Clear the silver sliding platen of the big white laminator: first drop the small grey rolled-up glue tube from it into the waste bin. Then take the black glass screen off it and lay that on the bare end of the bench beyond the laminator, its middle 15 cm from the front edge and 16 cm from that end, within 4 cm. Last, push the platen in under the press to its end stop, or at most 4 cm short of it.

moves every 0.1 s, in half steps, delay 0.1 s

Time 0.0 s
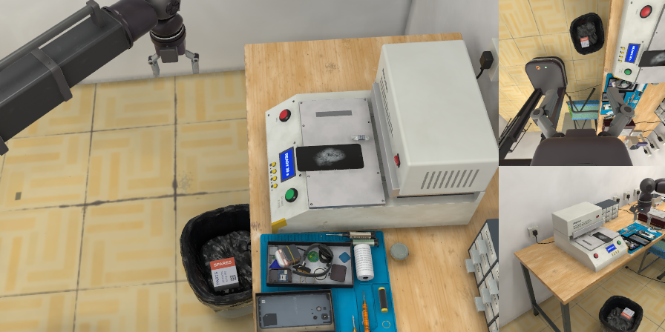C556 R452730468500600501600500503070e435681450

hold
R516500499500506500500
R540500499500516500500
R567500499500528500500
R589500500500538500500
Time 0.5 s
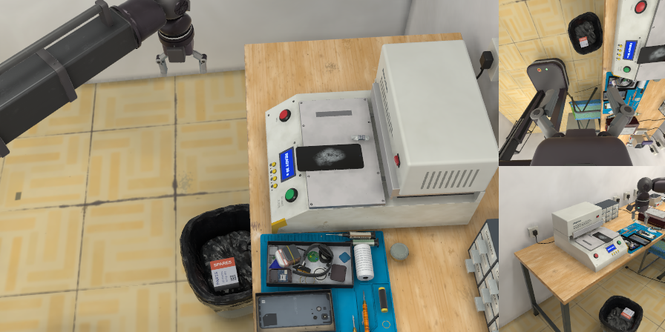C556 R463730468500600501599500487070e443681450

R602500499500544500500
R605500500500544500500
R603500498500544500500
R602500497499544499500
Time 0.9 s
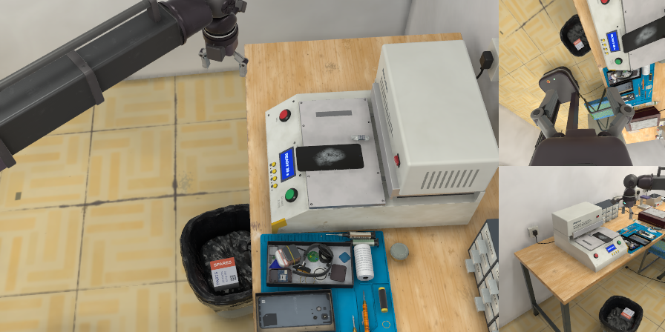C556 R483730468500600501591500458070e465681451

R603500498499544499500
R603500498500544500500
R602500499500544500500
R602500499499544499500
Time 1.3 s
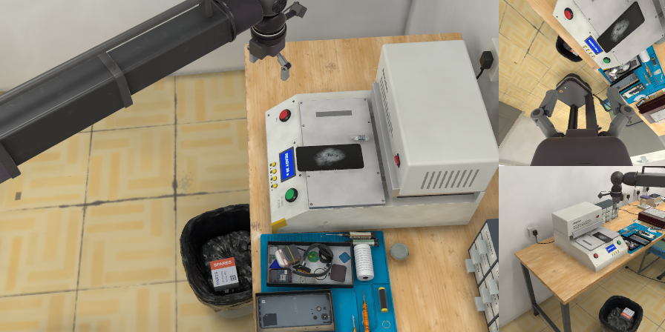C556 R506730468500600500572500430070e487681453

R603500498499544499500
R603500498500544500500
R603500498500544500500
R602500497500544500500
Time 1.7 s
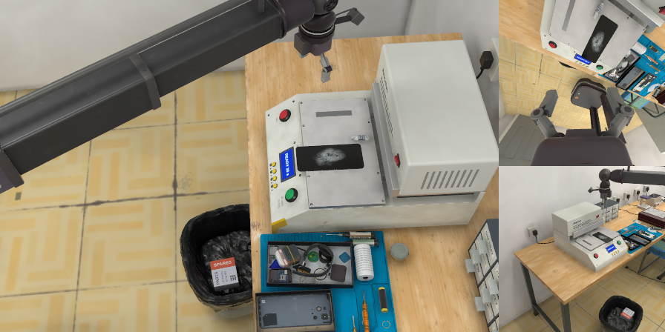C556 R530730467500600500544500410070e509681454

R601500498500544500500
R602500499499544499500
R586500500499536499500
R564500499500526500500
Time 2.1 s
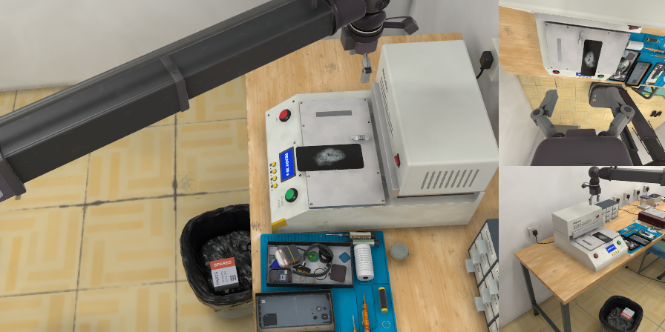C556 R551730467500600500513500401070e530681455

R536500498501516499500
R513498499
hold
R499500501
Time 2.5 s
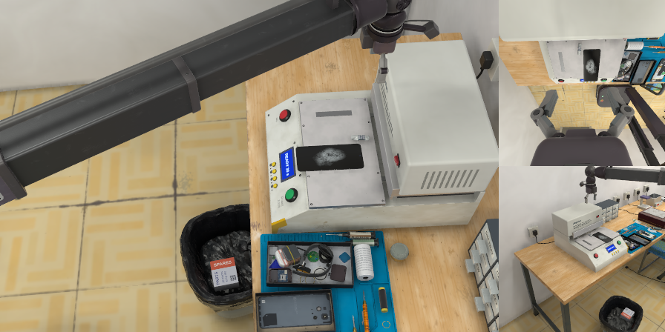C556 R556730467500600500506500400070e535681454

hold
R500502500
R499510501e500510503
R499518501e500520503
R500528500e501528501
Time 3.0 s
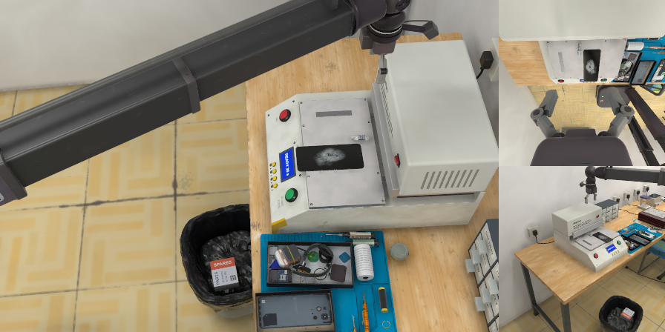C556 R556732467500600500506500400070e535683454

R500538500e501536501
R500546500e501542501
R501552501e501544501
R501556501e501544501
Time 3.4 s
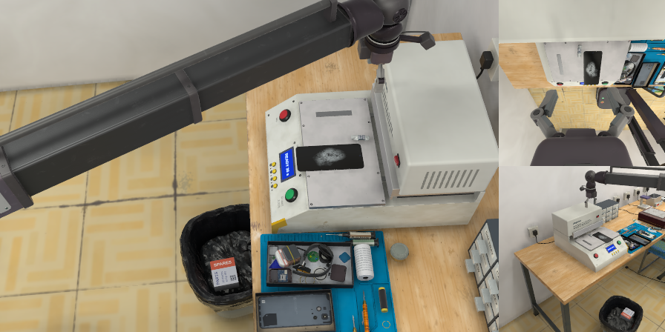C556 R556741467500600500506500400070e535692454

R500556500e500542500
R500556500e500542500
R500558500e500542500
R500556500e500542500
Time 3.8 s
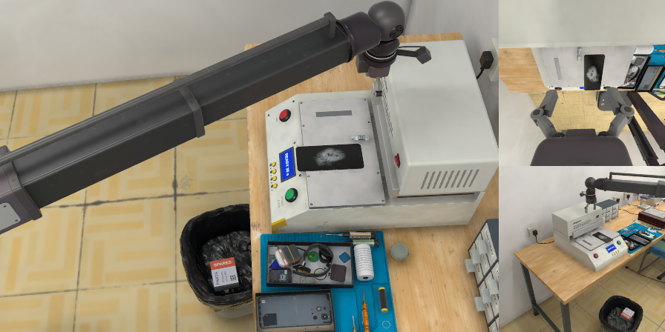C556 R556750467500600500506500400070e535702455

R500556500e500542500
R500556500e500542500
R500556500e500542500
R500556500e500542500
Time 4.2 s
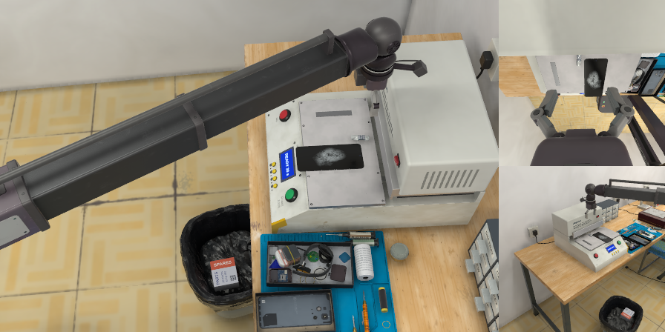C556 R556761467500600500506500400070e535712454

R500554500e500542500
R500558500e499542501
R500556500e499542501
R499556501e499542501
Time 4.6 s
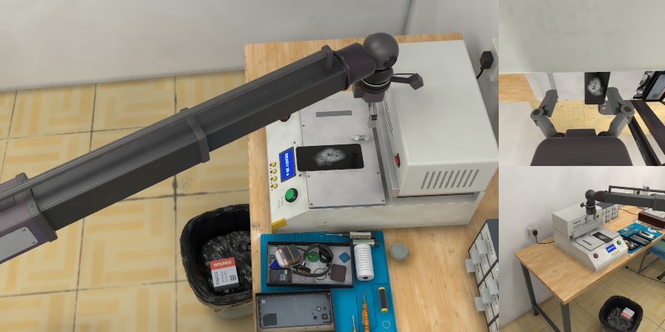C556 R556771467500600500506500400070e535722454

R499556501e499542501
R500556500e500542500
R500554500e501542501
R500554500e501542501
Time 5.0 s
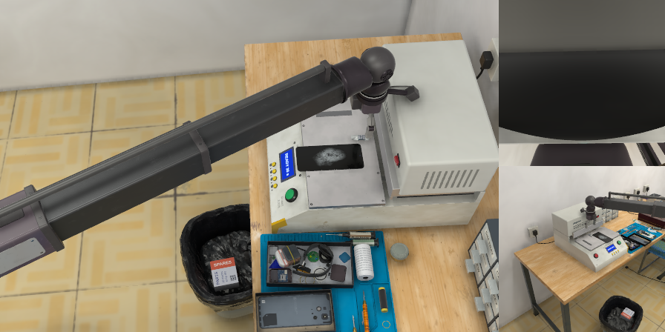C556 R556780467500600500506500400070e535732454

R500554500e501542501
R500548500e501542501
R500540500e501540501
R500526500e501526501
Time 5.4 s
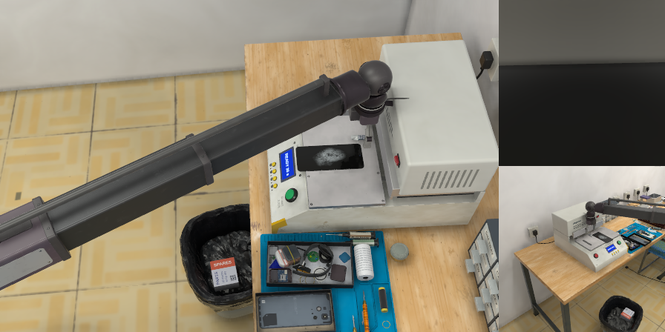C556 R556790467500600500506500400070e535742454

R500512500e501512501
hold
hold
hold
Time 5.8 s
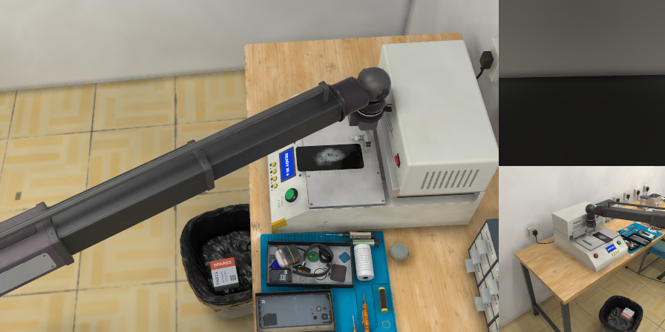C556 R556792467500600500506500400070e535743454

hold
R500500508500500500480
R499500514500500500460
R499500511500500500460
R500500503500500500460
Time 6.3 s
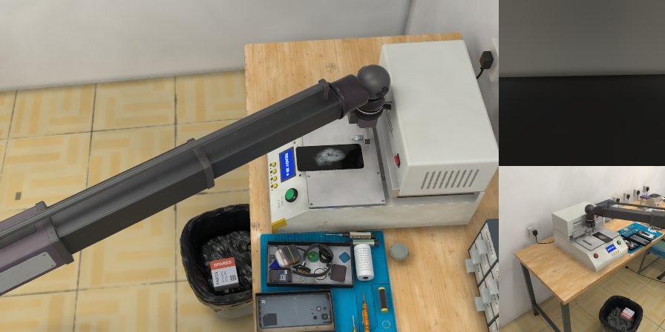C556 R556792469500600500506500400044e535743456

R500500500500500500460
R500500500500500500471
hold
R500500500
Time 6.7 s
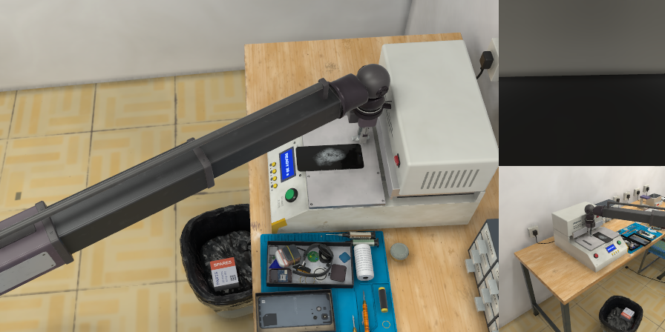C556 R556792469500600500506500400012e535743456

hold
hold
R500500500500500500490
hold
hold
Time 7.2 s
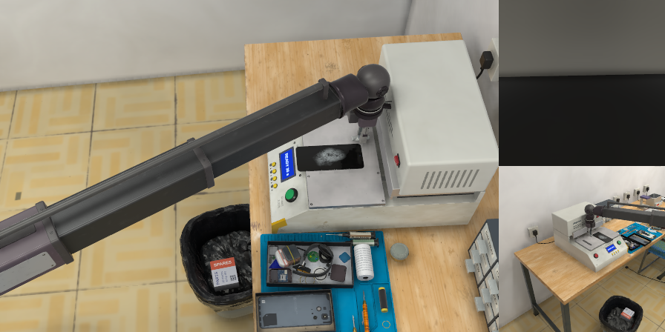C556 R556792469500600500506500400012e535743456

R500496500
R500484500e500484500
R500474500e500474500
R500476500e501476501
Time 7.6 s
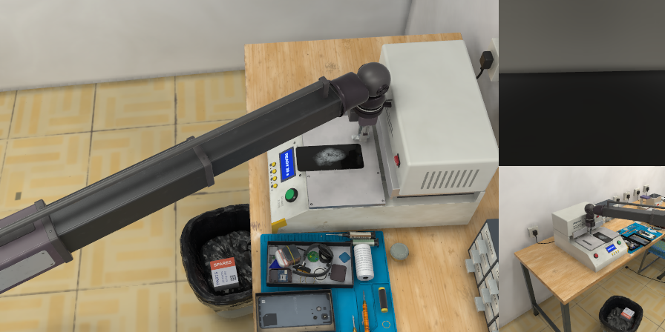C556 R556789469500600500506500400012e535740456

R500488500e501488501
hold
hold
R476500503500490500500
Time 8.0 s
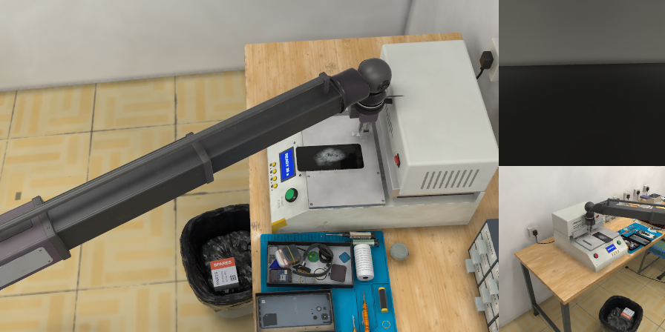C556 R556788469500600500506500400012e535739456

R449500503500476500500
R423498505500462500500
R406500507500454500500
R398500509500452500500
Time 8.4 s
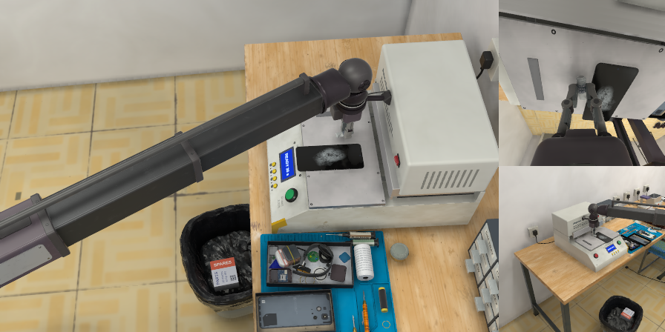C556 R537788470500600500537500407012e519739457

R398500509499450501500
R402500508499450501500
R400500509501450501500
R399500508501452501500
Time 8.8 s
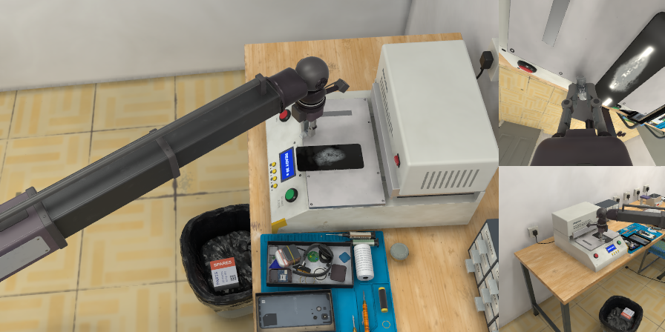C556 R518788472500600500566500424012e498739457

R399500508500452500500
R401500506500450500500
R399500508499450501500
R399500508500450503500
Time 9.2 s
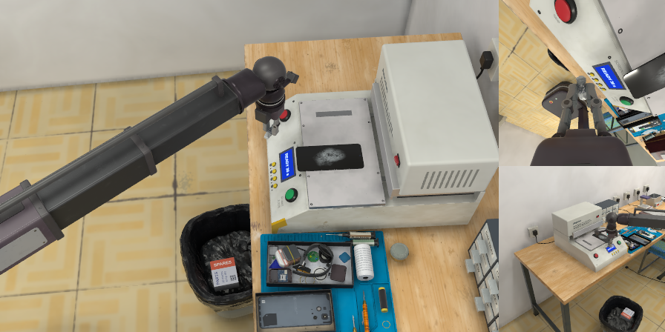C556 R492788473500600499591500459012e476739458

R400500509501450501500
R402500508500452500500
R403500506500454500500
R422500506501462501500
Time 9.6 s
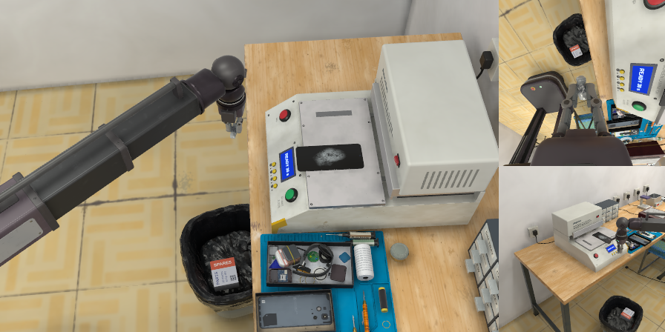C556 R473788475500600500600500490012e455739458

R449500503501474501500
R476500503499486501500
hold
hold
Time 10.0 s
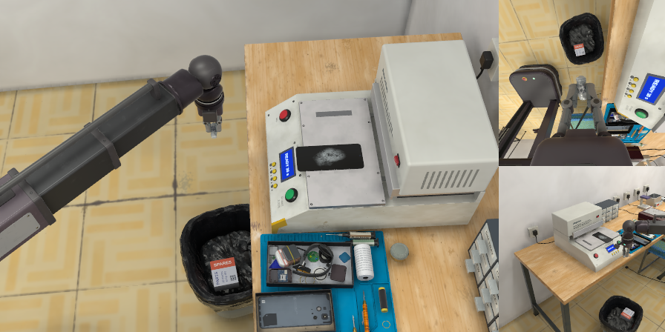C556 R466788475500600499600500503012e448739458

hold
R500500500
R500504500
R500510500
R500516500e499516499
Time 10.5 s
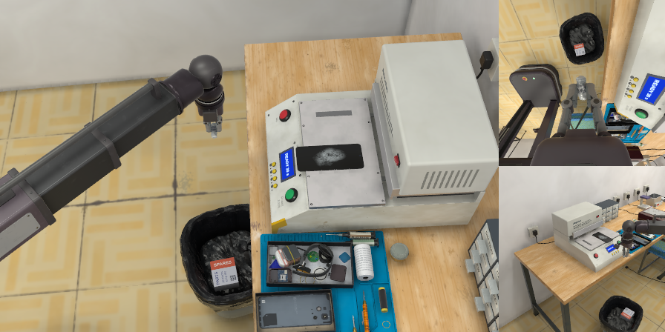C556 R466789475500600499600500503012e449740458

R500522500e499522499
R500528500e499528499
R500534500e499534499
R500540500e499538499
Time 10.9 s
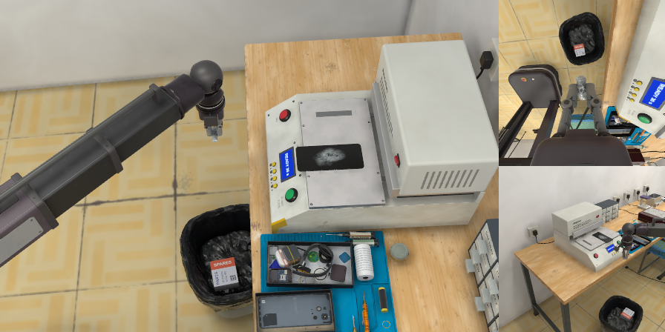C556 R466794475500600499600500503012e449746458

R500546500e499542499
R500552500e499544499
R500556500e499542499
R500554500e499542499
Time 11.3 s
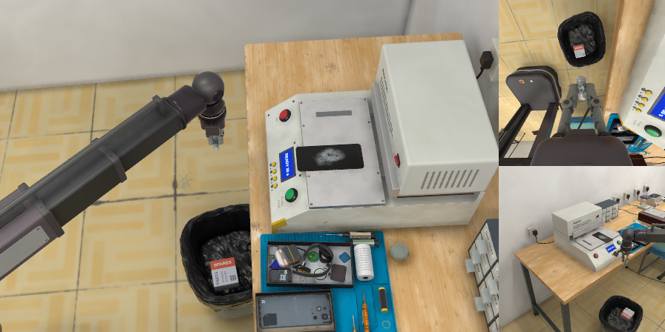C556 R466805475500600499600500503012e449756458

R500554500e499542499
R500556500e499542499
R500554500e499542499
R500556500e499542499
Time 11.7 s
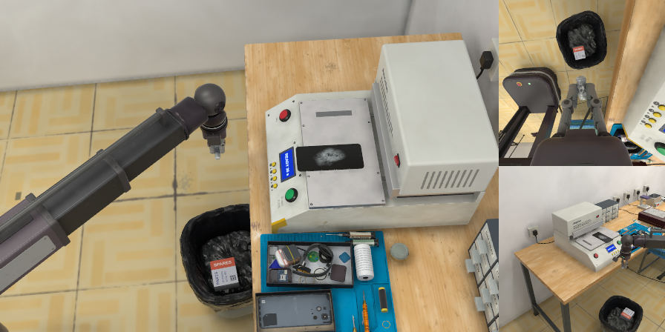C556 R466813475500600499600500503012e449766458

R500556500e499542499
R500556500e499542499
R500556500e499542499
R500556500e499542499
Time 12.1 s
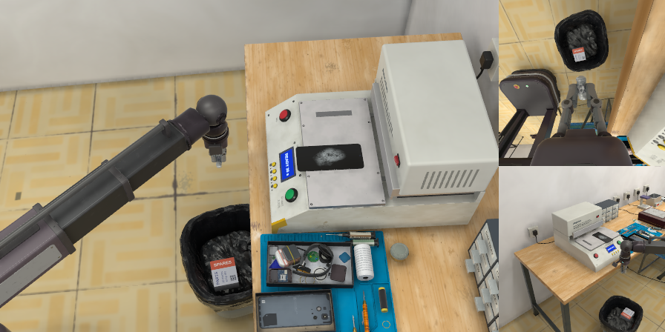C556 R466823475500600499600500503012e449776458

R500558500e499542499
R500554500e499542499
R500556500e499542499
R500556500e499542499
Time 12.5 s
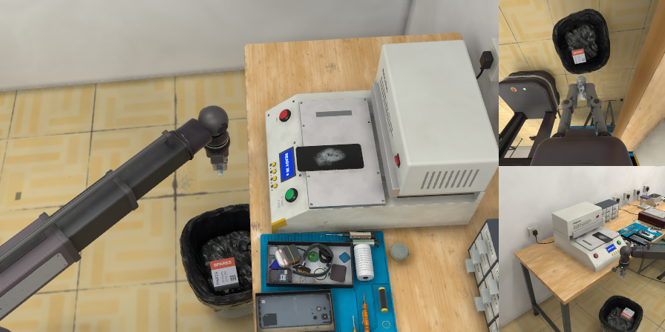C556 R466833475500600499600500503012e449786458

R500556500e499542499
R500558500e499542499
R500554500e500542500
R500554500e500542500
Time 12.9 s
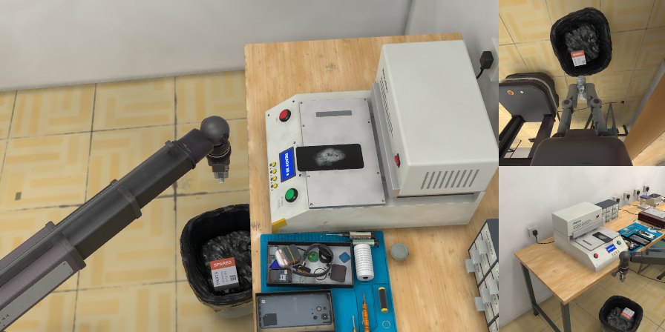C556 R466845475500600499600500503012e449796458

R500554500e500542500
R499554501e500542500
R499558501e500542500
R500556500e500542500
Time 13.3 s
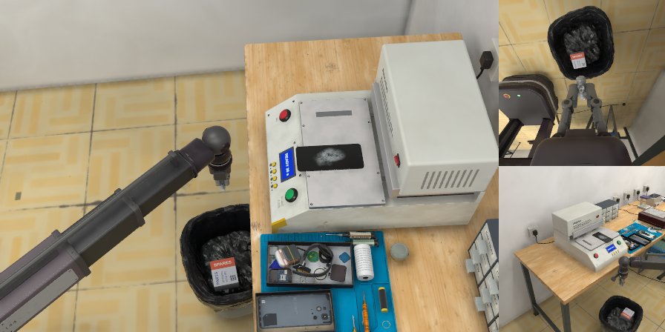C556 R466853475500600499600500503012e448806458

R500554500e501542499
R500556500e500542500
R500556500e500542500
R500556500e500542500
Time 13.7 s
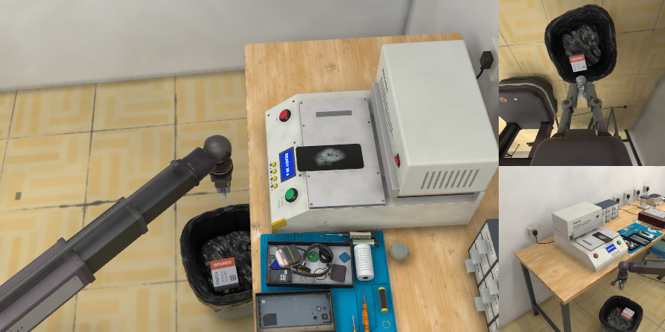C556 R466863475500600499600500503012e448816458

R500556500e500542500
R501556501e500542500
R501556501e500542500
R500554500e499542499
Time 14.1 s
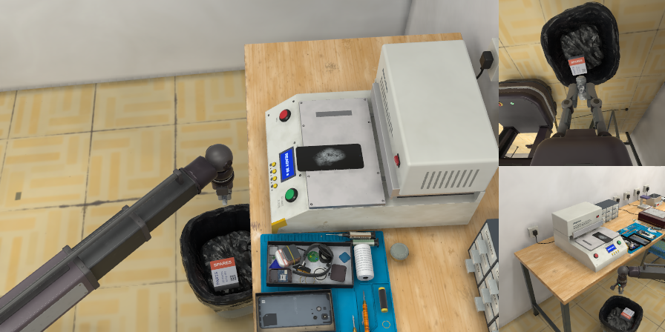C556 R466873475500600499600500503012e449826458

R499552499e499542499
R500548500e499542499
R500542500e500542500
R500532500e499532499
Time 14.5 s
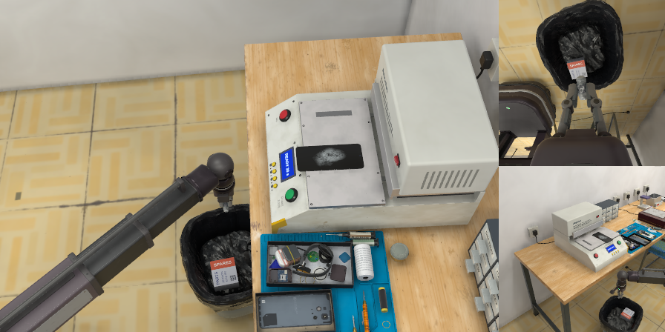C556 R466883475500600499600500503012e449836458

R500520500e499520499
R500512500e499512499
hold
hold
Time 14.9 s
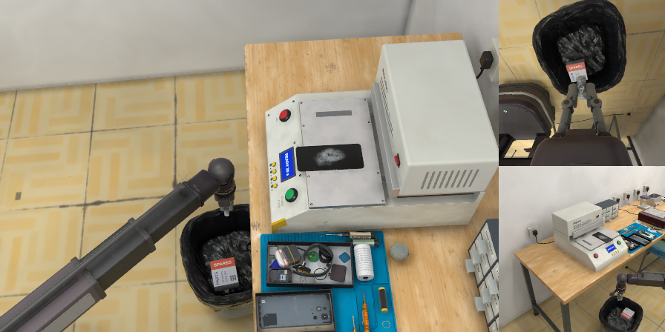C556 R466888475500600499600500503012e449839458

R500500500500500500512
hold
hold
hold
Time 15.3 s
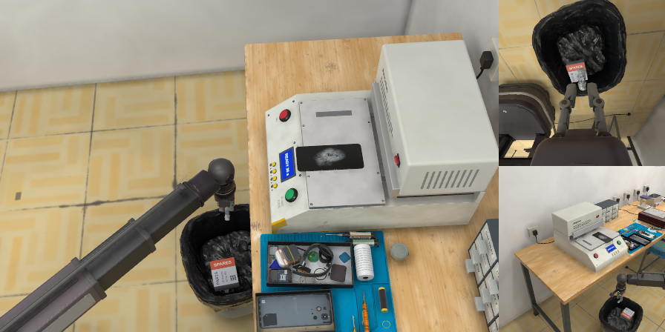C556 R466888475500600499600500503024e449839458

hold
hold
hold
hold
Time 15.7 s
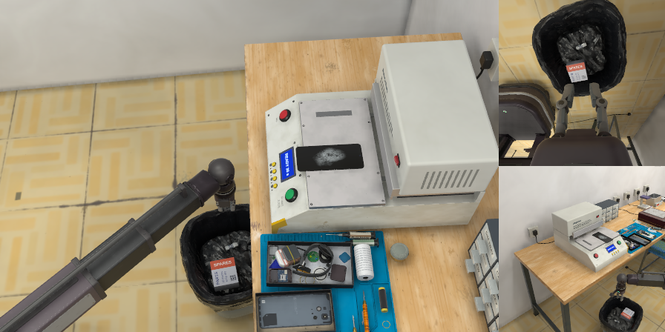C556 R466888475500600499600500503024e449839458

hold
R500496500
R500490500e499490499
R500478500e499478499
R500466500e499466499
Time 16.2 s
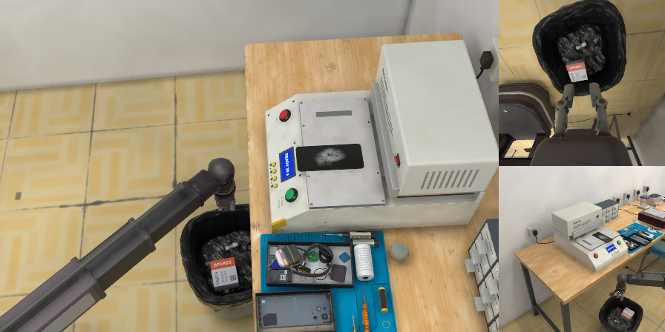C556 R466886475500600499600500503024e449836458

R500454500e499460499
R500446500e500456500
R500444500e500456500
R500444500e500458500
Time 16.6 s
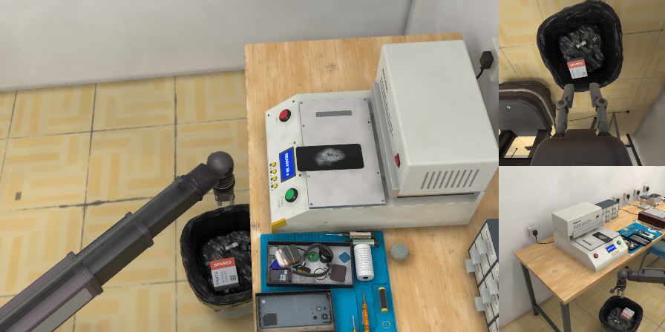C556 R466876475500600499600500503024e449827458

R500442500e500458500
R500444500e499458499
R500444500e499458499
R500444500e499458499
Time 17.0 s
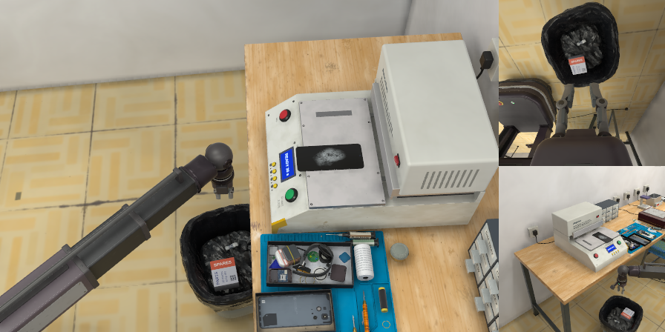C556 R466866475500600499600500503024e449817458

R500444500e499458499
R500444500e499458499
R500442500e500458500
R500444500e500458500
